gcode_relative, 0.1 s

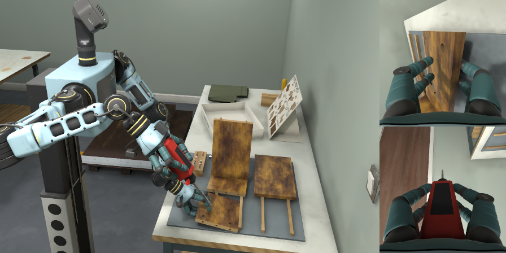R 462 -441 510, 74 -6 -67, 9 100 0, 35, tips 19 -26 129, 19 25 130, -19 25 130, -19 -25 130. L 493 -28 53, 78 -1 -62, -62 1 -78, 35, tips 18 26 131, 19 -25 131, -19 -25 131, -19 26 131. Base. Camera 596 -1281 1044, -12 89 -44, 99 14 1

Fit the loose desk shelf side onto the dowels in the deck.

T1 G91 G1 X0.0 Y0.0 Z0.0 A0.0 B0.0 C0.0 S19.8
T2 G91 G1 X7.4 Y0.1 Z3.1 A0.0 B-2.1 C0.1 S34.1
